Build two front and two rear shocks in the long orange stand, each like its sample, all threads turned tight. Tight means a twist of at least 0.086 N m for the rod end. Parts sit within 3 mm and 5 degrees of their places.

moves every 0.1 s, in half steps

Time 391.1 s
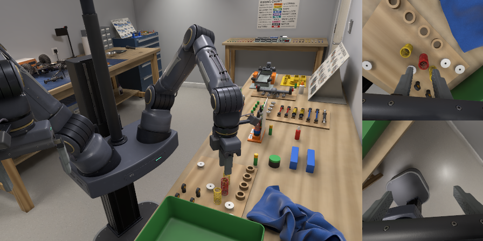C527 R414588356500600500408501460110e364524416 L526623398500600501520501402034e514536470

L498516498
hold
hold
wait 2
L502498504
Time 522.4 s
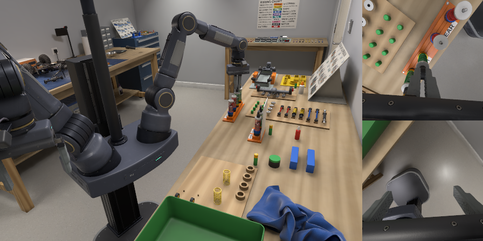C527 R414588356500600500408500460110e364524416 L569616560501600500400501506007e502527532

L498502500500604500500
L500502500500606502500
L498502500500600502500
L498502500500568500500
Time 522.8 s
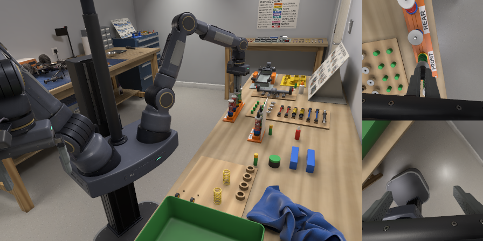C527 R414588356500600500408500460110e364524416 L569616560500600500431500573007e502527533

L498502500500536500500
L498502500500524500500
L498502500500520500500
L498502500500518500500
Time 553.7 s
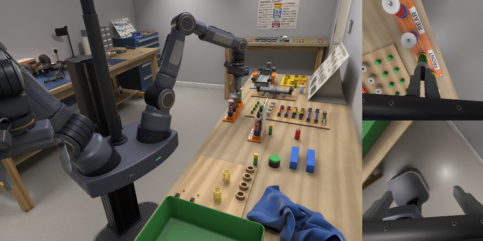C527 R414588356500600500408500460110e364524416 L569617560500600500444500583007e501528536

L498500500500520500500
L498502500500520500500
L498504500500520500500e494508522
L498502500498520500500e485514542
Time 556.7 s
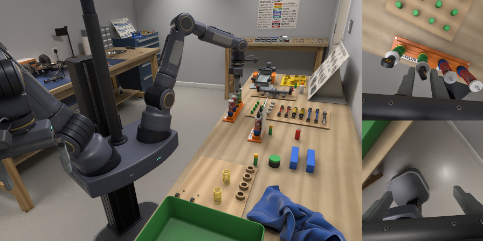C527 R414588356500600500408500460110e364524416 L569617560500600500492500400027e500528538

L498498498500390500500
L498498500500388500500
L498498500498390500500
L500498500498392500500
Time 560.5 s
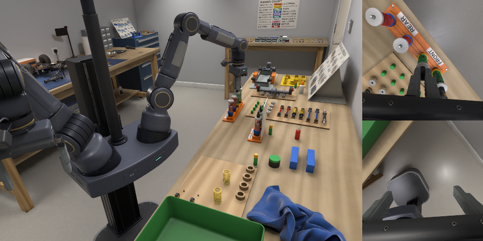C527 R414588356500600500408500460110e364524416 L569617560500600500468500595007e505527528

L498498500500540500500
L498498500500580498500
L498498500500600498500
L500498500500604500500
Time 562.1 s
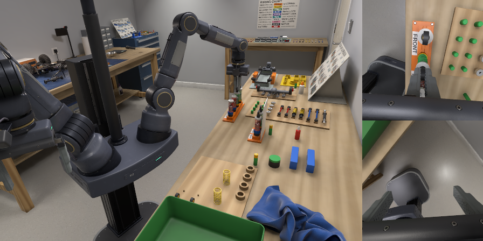C527 R414588356500600500408500460110e364524416 L569617560500600500589500455007e503527531

L498498500498520500508
L498498500498534500500
L498498500498524500500
hold
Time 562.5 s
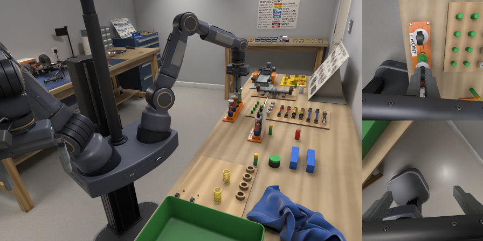C527 R414588356500600500408500460110e364524416 L569617560500600500582500443007e503527531

L498498498500504500500
L498498498500502500508
hold
L498498500
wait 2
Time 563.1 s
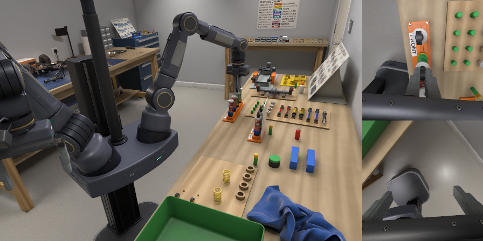C527 R414588356500600500408500460110e364524416 L569617560500600500581500442008e503527531

L498498500500502500518
hold
hold
hold
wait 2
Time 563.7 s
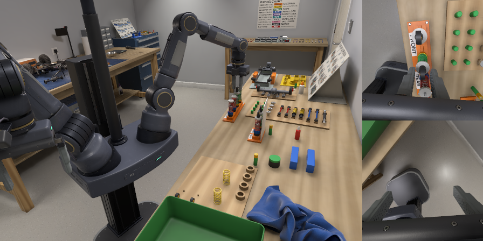C527 R414588356500600500408500460110e364524416 L569617559500600500581500441026e503527531

L498482500
L498466500500500500497
L496462492
L492468480
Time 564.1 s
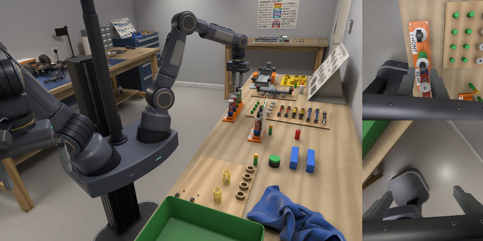C527 R414588356500600500408500460110e364524416 L569611559500600500581500441026e501526530

L483478454
L475488430500498500500
L470494411
L468496403500498500500
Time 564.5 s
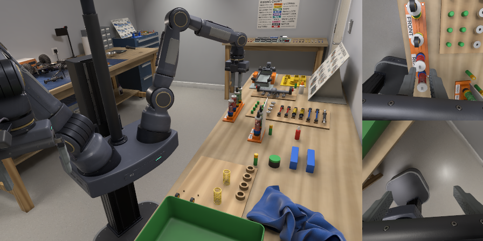C527 R414588356500600500408500460110e364524416 L564608545500600500581500442023e493522526

L468498401
L468498399498498500500
L468498401498496500500
L468498401
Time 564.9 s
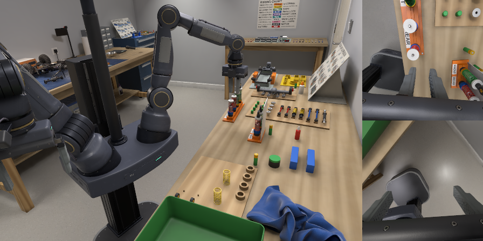C527 R414588356500600500408500460110e364524416 L557608522501600500582500443023e485519524

L468500401500498502500
L468500401500496502500
L468498401498496500500
L468498401
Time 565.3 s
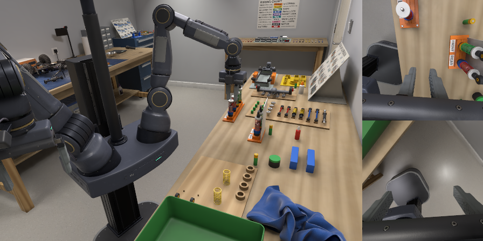C527 R414588356500600500408500460110e364524416 L550608500500600500584500445023e483519525

L466498399498498500500
L466500401498496500500
L464500401500496500500
L460500403
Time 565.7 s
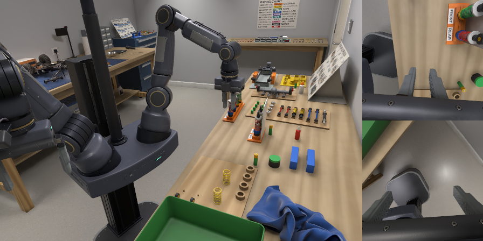C527 R414588356500600500408500460110e364524416 L543608478500600500585500447023e488520525

L456498407498496500500
L452498409
L448498411498496502500e556516485
L446500411
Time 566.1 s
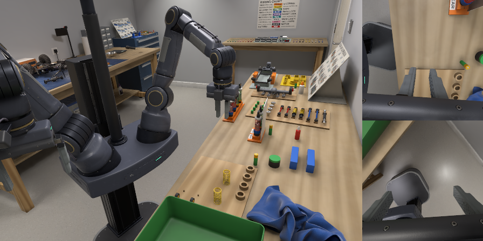C527 R414588356500600500408501460110e364524416 L532608457500600500586500449023e498522523

L444500411500496500500
L442498415
L440498415498498500500
L440500413498496500500
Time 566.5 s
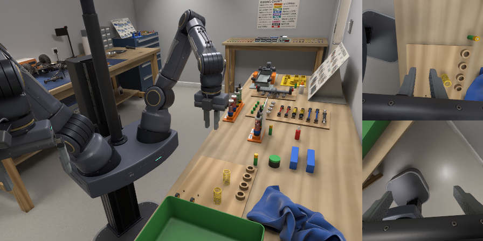C527 R414588356500600500408500460110e364524416 L519608438500600500587500450023e511526512

L444498415
L442498415500496500500
L440500413e526524412
L442504413498498500500e518526408
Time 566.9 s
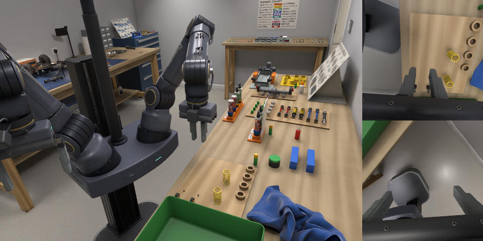C527 R414588356500600500408500460110e364524416 L506608418500600501588500453023e518531493

L444510417498498502500
L442518417498496502500e478514408
L445532421e458506411
L451546431e450504419
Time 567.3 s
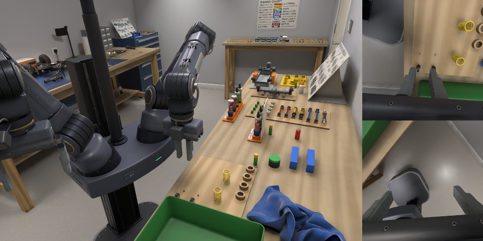C527 R414588356500600500408500460110e364524416 L494613399500600500589501455023e514535473

L465560449498498500500e453506433
L479566468e463508449
L490552486e473504469
L496534496e478500484
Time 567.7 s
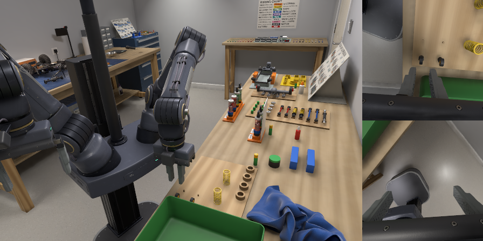C527 R414588356500600500408501460110e364524416 L488626391500600500590500456023e505536461

L500514502
hold
hold
hold
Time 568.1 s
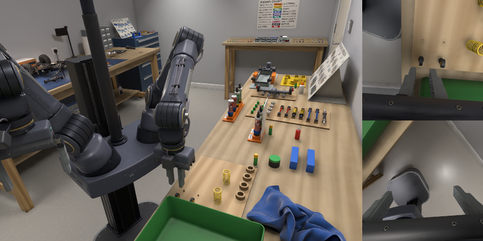C527 R414588356500600500408501460110e364524416 L488628391500600500590500456023e504536460

hold
hold
L500500504
L502500506
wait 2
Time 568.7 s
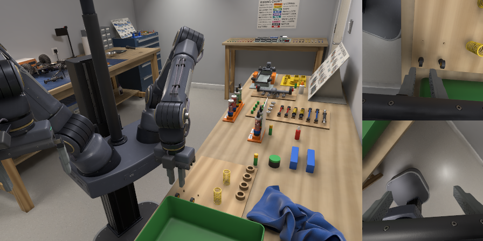C527 R414588356500600500408501460110e364524416 L489628391500600500590500456023e504536461

L500498502
hold
L498504504
L494518504500502498500e484498492
L494534504e472496483
L494546504e468500477
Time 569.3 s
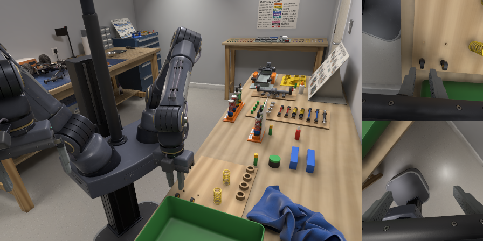C527 R414588356500600500408501460110e364524416 L488632391500600500589499455023e501535459

L498550504e472504475
L500540502e480508480
L502526502e490506486
L500514504e492502492
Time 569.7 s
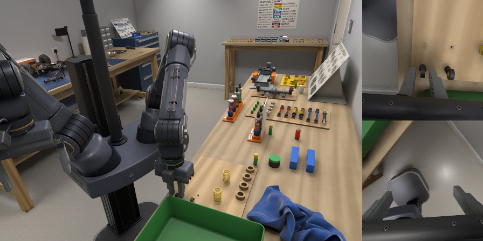C527 R414588356500600500408501460110e364524416 L488641391500600500589500455023e497537455

L500506502e492500496
Le496500498
hold
L500498504500500500476
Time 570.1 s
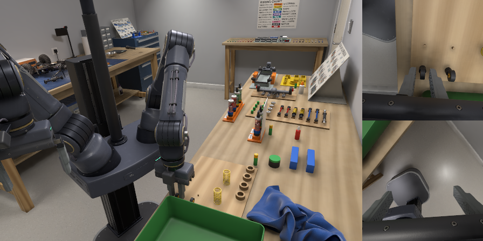C527 R414588356500600500408501460110e364524416 L488642391500600500589499455023e496536454

hold
L500498502
hold
hold
hold
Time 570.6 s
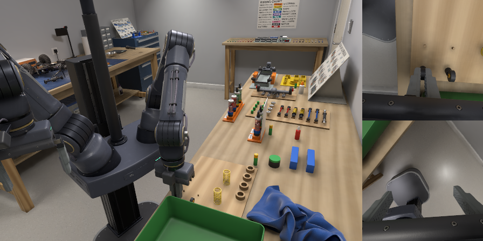C527 R414588356500600500408501460110e364524416 L488642391501600500589500455007e496537454

hold
hold
L500480502
L500458504
L502432506500498502500
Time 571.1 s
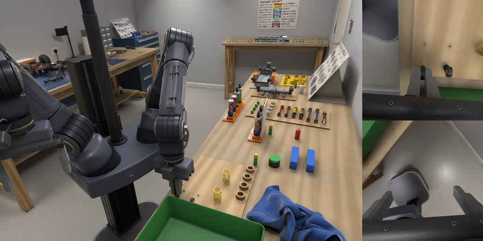C527 R414588356500600500408501460110e364524416 L488636392500600500589500455007e495535456

L506412510500494502500
L516404524500486500500
L527408543500478500500
L541426563500472500500
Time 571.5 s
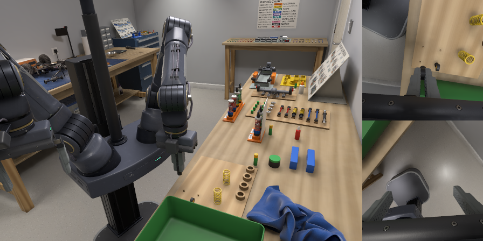C527 R414588356500600500408501460110e364524416 L492616398500600499594500467007e495527468

L551442577502470500500
L554460583502468500500
L556472587500468500500
L558482591500468500500
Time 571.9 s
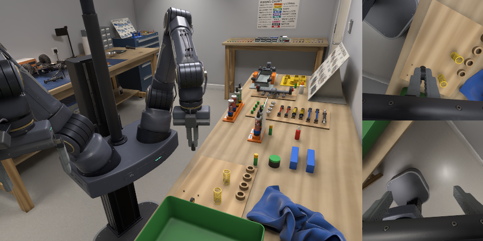C527 R414588356500600501408501460110e364524416 L504608416500600499600500491007e496521487

L558490589502470500500
L560496589502470500500
L562498591500468498500
L560498593500468498500
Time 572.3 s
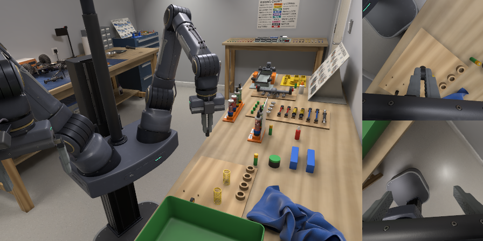C527 R414588356500600500408501460110e364524416 L518607436500600499599500515007e495519503

L558498593502468500500
L558500589502470500500
L560500591500468500500
L554500593500468500500
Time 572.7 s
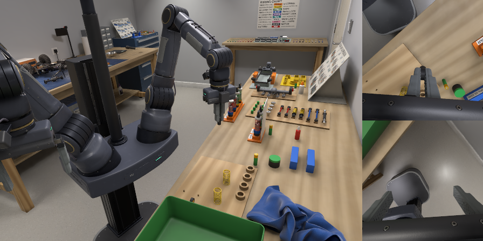C527 R414588356500600500408501460110e364524416 L531607456500600499592501538007e493519516

L552498597500468500500
L548498597502470498500
L544500599502470498500
L536500599500470500500
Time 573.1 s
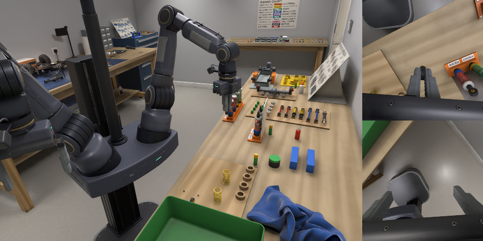C527 R414588356500600500408501460110e364524416 L541607477500600500581500559007e489520526

L534498603500468500500
L534498605502468500500
L530500603502468500500
L528500603500468500500
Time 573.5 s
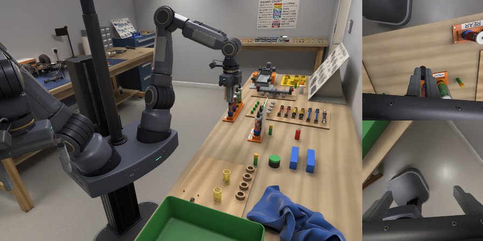C527 R414588356500600500408501460110e364524416 L549607500499600500564501577007e483521532

L530498605500468498500
L532498605502470498500
L532498603502470500500
L530500601500472500500
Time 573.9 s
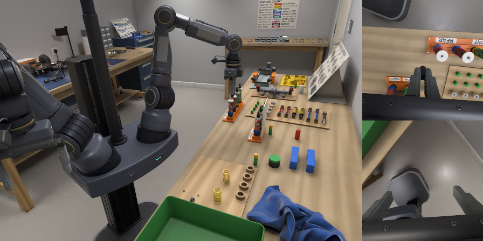C527 R414588356500600500408501460110e364524416 L556607523500600500544501590007e483520531

L530500603500474500500
L526500595502480500500
L524500584502488500500
L519498560
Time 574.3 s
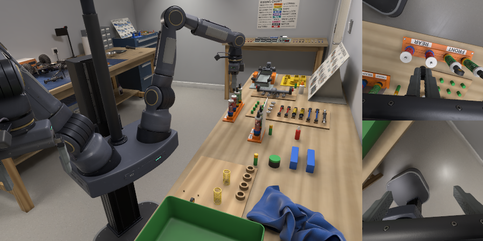C527 R414588356500600500408501460110e364524416 L561607543499600500532500595007e491520524

L511498538500498498500
L504500518
hold
hold
hold
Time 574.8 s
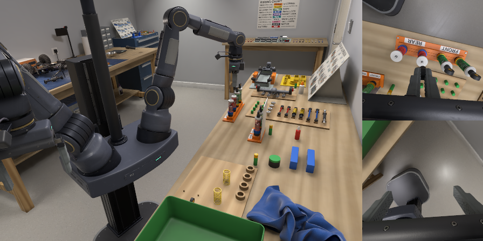C527 R414588356500600500408500460110e364524416 L563607546500600500531500595007e494521522

L498498500
hold
L496498498
hold
hold
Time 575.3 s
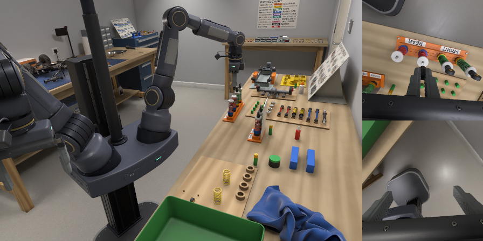C527 R414588356500600500408500460110e364524416 L562607546500600500531500595007e493520523

hold
L500514500
L500528500
L500532500
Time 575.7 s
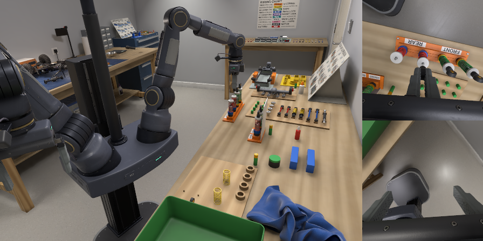C527 R414588356500600500408500460110e364524416 L562610546500600500532500595007e495521521

L498530500
L498522502
L498514502
L498508500
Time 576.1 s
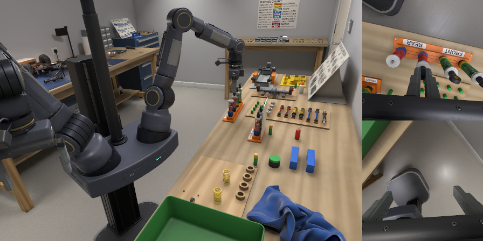C527 R414588356500600500408500460110e364524416 L562616546500600500531500595007e498521520

hold
hold
L500502500500546500500
L500502500500590500500
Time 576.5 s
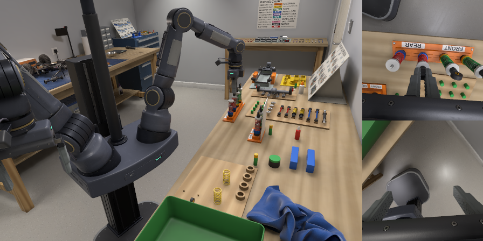C527 R414588356500600500408501460110e364524416 L562616546500600500553500585007e498522520

L498502500500606500500
L498502500500606500500
L498502500500608500500
L498502500500608500500
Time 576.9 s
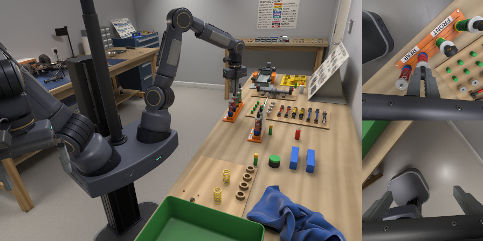C527 R414588356500600500408500460110e364524416 L562616546500600500598500520007e497522521

L498502500498608500500
L498502500498608500500
L498502498500608500500
L498502498500606500500
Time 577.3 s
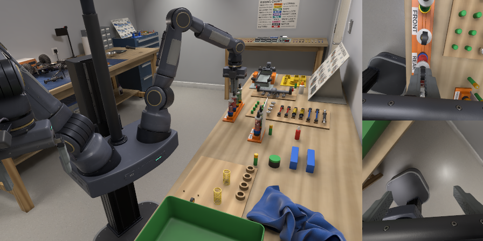C527 R414588356500600500408500460110e364524416 L562616546501600500583500444007e497522522

L498502500500610502500
L498502500500610502500
L498502500498610502500
L498502500498610500500
